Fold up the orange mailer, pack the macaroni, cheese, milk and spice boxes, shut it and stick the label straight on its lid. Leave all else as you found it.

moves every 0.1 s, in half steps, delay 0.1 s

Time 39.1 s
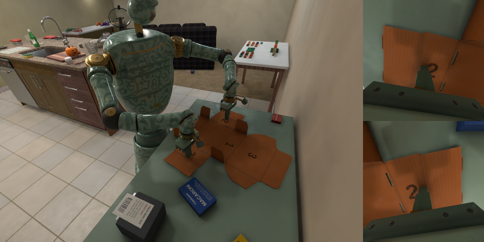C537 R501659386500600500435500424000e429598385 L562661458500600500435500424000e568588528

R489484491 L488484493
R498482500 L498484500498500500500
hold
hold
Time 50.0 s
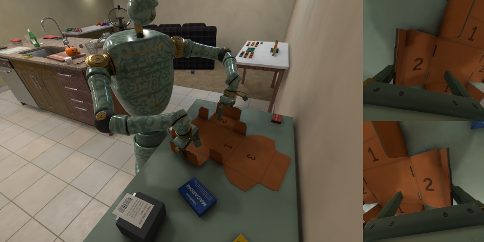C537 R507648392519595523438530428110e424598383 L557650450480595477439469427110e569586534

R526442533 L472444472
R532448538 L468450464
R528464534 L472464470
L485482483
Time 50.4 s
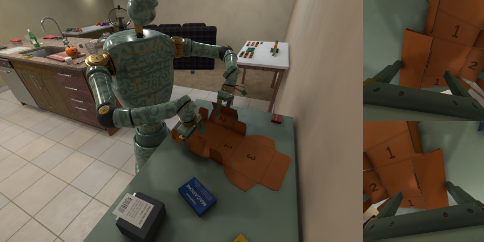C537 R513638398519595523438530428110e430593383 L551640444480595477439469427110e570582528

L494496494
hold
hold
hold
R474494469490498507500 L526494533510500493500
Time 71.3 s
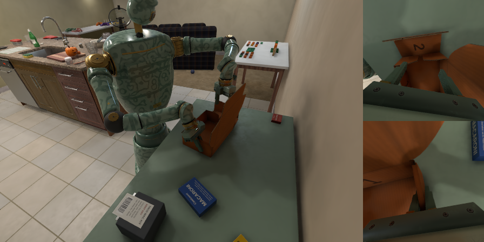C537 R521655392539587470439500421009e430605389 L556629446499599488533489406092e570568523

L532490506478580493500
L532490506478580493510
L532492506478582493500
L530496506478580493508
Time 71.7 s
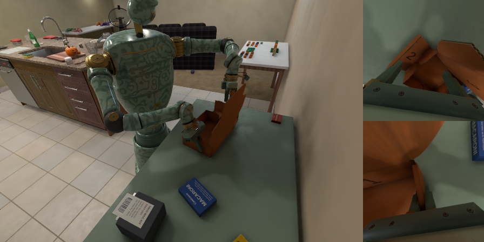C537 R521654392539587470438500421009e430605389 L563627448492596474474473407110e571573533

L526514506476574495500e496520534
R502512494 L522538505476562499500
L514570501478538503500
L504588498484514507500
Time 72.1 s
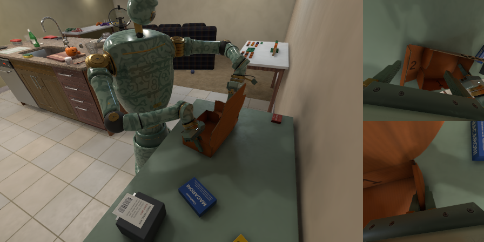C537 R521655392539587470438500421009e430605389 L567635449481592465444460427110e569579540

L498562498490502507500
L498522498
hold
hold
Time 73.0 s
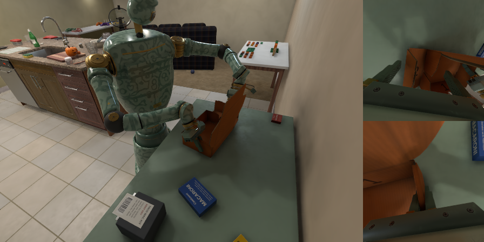C537 R521654392539587470438500421009e430605389 L566645449479590463444458429110e569584540

L481540485504496498500
L481508477496498502500
L481478475486496501500
L483458477478492497500
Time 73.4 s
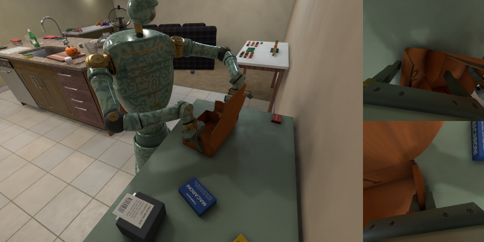C537 R521655392539587470438500421009e430605389 L562648445481590460446456428110e568586538

L481450475472488496500
L480454473466486496500
L481462475462484498500
L483470477462482500488
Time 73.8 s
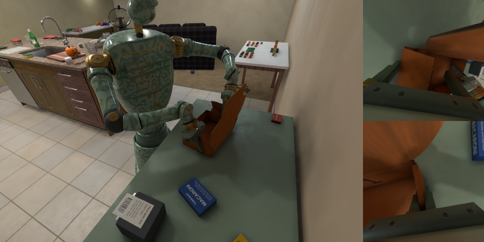C537 R521655392539587470438500421009e430605389 L558639439489578438451441435110e567586545

L485484477466482500500
L485498479476484495481
L489516489495488486500
L498528496515492479487
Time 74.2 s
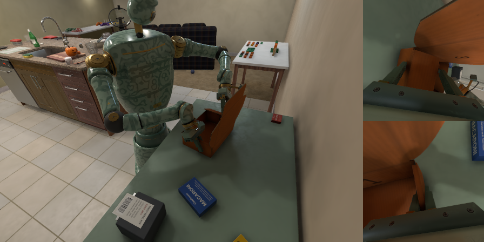C537 R521655392539587470438500421009e430605389 L555638436500567426455434440080e566590547

L500532498525496477500e506508458
L498532496527498476495
L500532498529498474500
L500532498529498474494
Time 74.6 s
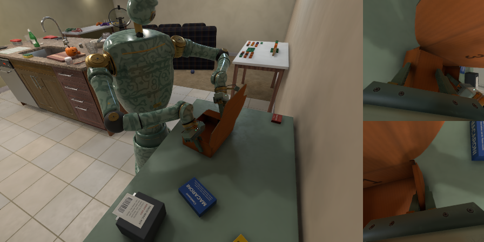C537 R521655392539587470438500422009e430605389 L555644436515578439446455429063e567591538

L504528500529500474500
L504528502529500474490
L508528506529500476500
L506526508529502478490
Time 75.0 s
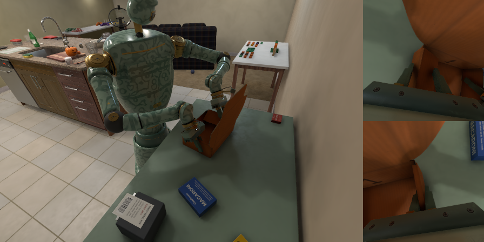C537 R521655392539587469438500422009e430605389 L556649437531584456441481422047e567593527

L511526511525502483487
L511530513521500487490
L515522517519500487486
L515520517519500487490
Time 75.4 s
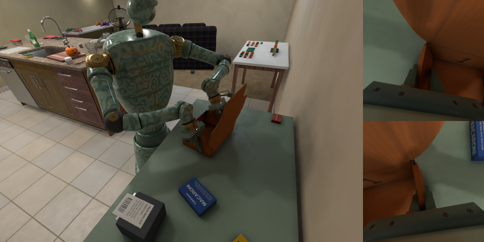C537 R521655392539587469438500422009e430605389 L557653439541586469439500420022e566594521

L513522513516500491492
L509526510510500493481
L506528506
L504530504
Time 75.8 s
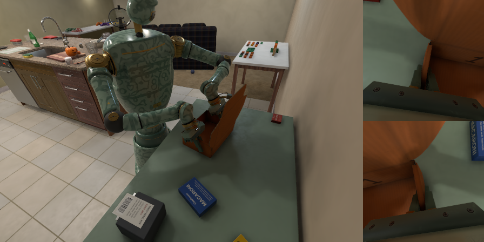C537 R521655392539587469438500422009e430605389 L558654440544585472439505421010e566595520

hold
L506532506510496495500
hold
hold
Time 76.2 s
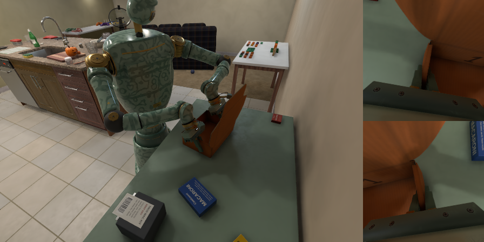C537 R521655392539587469438500422009e430605389 L558654440543585470438503421009e566595521

L504534504512496495506
L504536504
L506532504512498493506
hold
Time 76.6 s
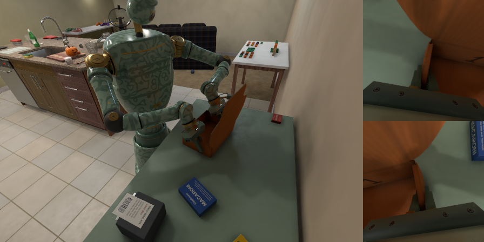C537 R521655392539587469438500422009e430605389 L558655441543586472439505421011e565595520

L506526502506498494506
hold
hold
hold
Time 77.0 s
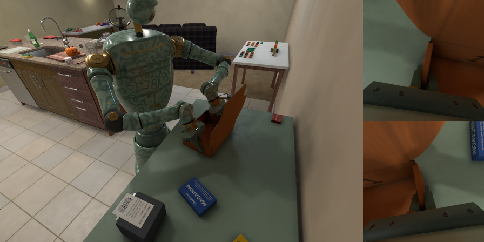C537 R521655392539587469438500422009e430605389 L558656441543586473439506421011e565595520

hold
hold
hold
hold
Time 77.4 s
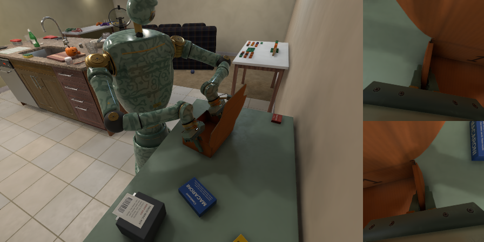C537 R521655392539587469438500422009e430605389 L558656441543586473439506421011e565595520

hold
hold
L506528502
L506532502
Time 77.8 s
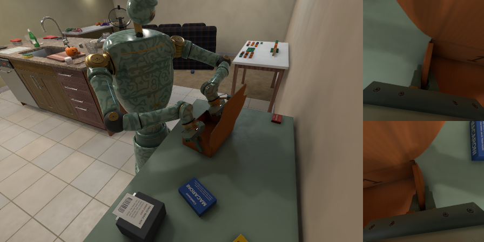C537 R521655392539587469438500422009e430605389 L558656441543586473439506421012e565595520

hold
hold
L506530502
hold
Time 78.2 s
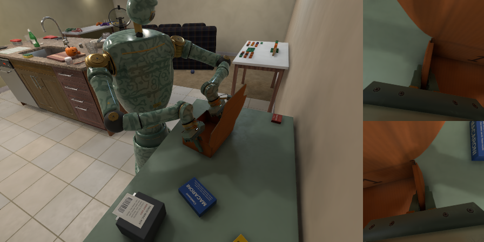C537 R521655392539587469438500422009e430605389 L558656441542586473439505421011e565595520

hold
L506534502504498494515
L506540502
hold
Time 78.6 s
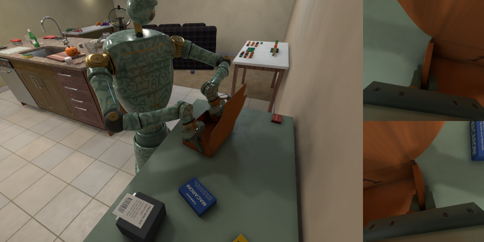C537 R521655392539587469438500422009e430605389 L558657441542587474439505421026e565596519

R502502498500500500500 L504500498500500500500
L504498496
hold
hold
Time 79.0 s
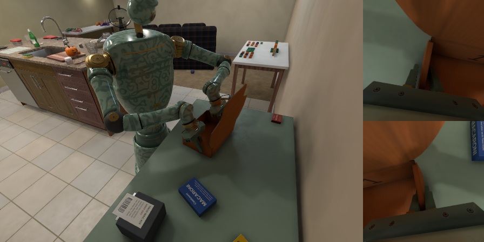C537 R521655392539587470438501422009e430605389 L558657440539589475439505421026e566595519

hold
L506496502497500488492
L512490501497500482487
L510498501499500484500
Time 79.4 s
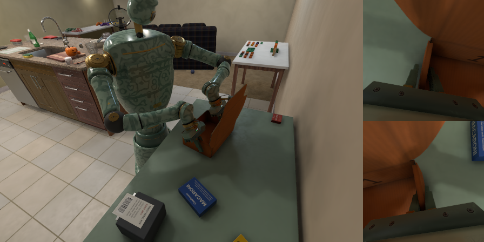C537 R521655392539587470438501422009e430605389 L559655440544586474439507421014e565595519

L506508500500500492486
L504516502500500496500
L504520504
hold
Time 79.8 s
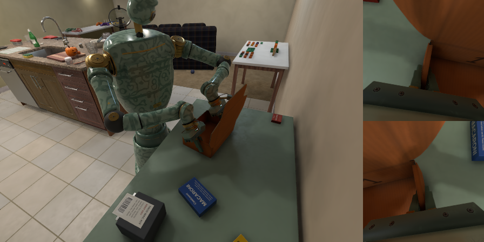C537 R521655392539587470438500422009e430605389 L559655440544585471439505421011e565595520

hold
L506528504508500492506
L506532504
L506532504
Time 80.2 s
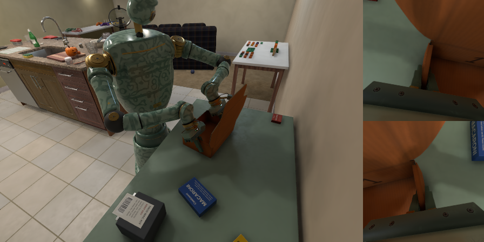C537 R521655392539587470438500422009e430605389 L559655440544585471438506421011e565595520

L506532504506498492506
hold
L506530504
hold
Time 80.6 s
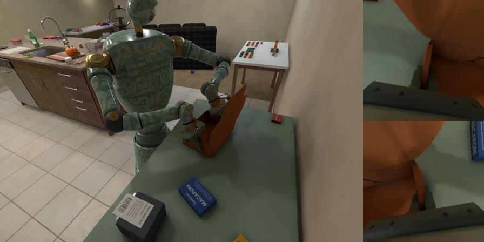C537 R521655392538587470438500422009e430605389 L559656440544585472438506422011e565595520

hold
hold
hold
hold
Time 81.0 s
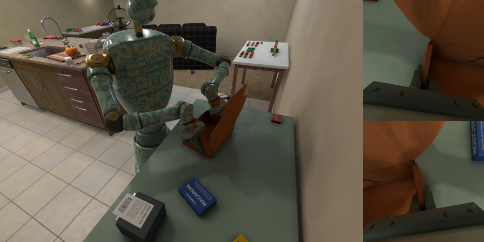C537 R521655392539587470438500422009e430605389 L559656440544585472438506422011e565595520

hold
hold
hold
L506534504504498492515
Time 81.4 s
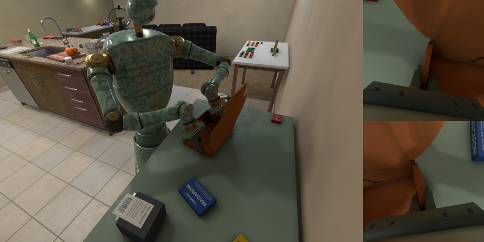C537 R521655392539587470438500422009e430605389 L559656440544585472438506422011e565596520

L506540504
hold
R502502498500500500500 L502502498500500500500
hold
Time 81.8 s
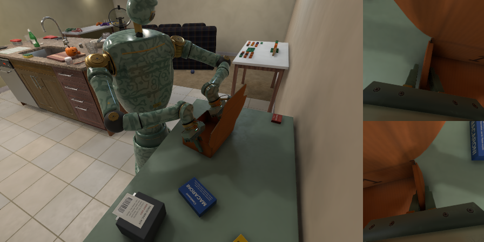C537 R521655392538587470438501422009e430605389 L558657440540588475438506422026e565595519

hold
hold
L502502502
R500502500500500500525 L502502502498500496508
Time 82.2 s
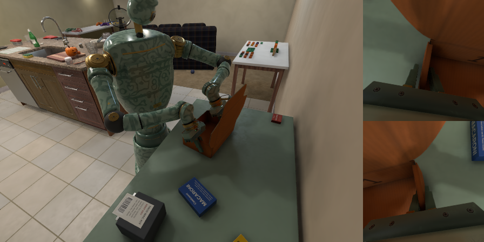C537 R521655392538587470438501422009e430605389 L559656440542587474438506422026e565595519

R502496500498500498500 L502498502492498496500
R504488498496498496523 L502490502486498499505
R494470502496498498500 L495470510490500503500
R481446511500500502500 L485446519498500504500
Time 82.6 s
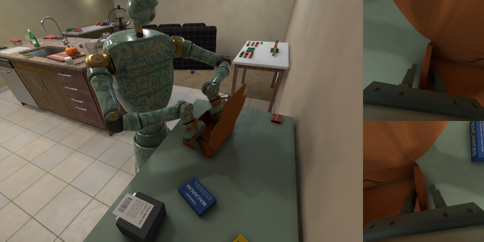C537 R521653391540587469439500421036e429604388 L559655440541586469439501421036e566594523

R473432516504500506500 L477432523504500506500
R471430518506500508503 L473432526506500506504
R471430518506500508500 L475432525506500506500
R473432518504500508500 L475434525506500508500
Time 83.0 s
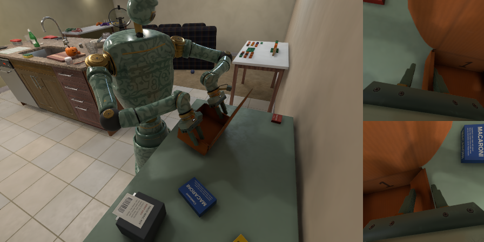C537 R516639395537589472439500421040e428596384 L554641445538588471439501421040e568587524

R481454511504500506500 L481456517
R492482504502502504500 L492482508
hold
hold
